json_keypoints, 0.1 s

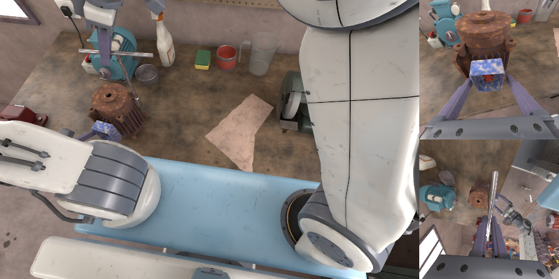R 536 269 412, -2 40 -92, -98 -18 -6, 8. L 486 401 101, 80 -12 -59, -15 -99 0, 80. Camera 222 -9 726, 43 8 -90, 16 -99 -1
{"right": {"points": [538.4, 220.6, 521.8, 549.8, 271.0, 412.7, 522.2, 266.1, 411.1]}, "left": {"points": [390.4, 415.5, 171.0, 479.2, 351.7, 100.8, 493.8, 450.3, 100.4]}}

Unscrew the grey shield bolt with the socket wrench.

{"right": {"points": [531.0, 204.6, 517.1, 547.0, 258.6, 410.5, 522.9, 260.1, 410.3]}, "left": {"points": [405.9, 412.6, 159.2, 494.8, 349.0, 88.9, 509.2, 447.9, 88.7]}}
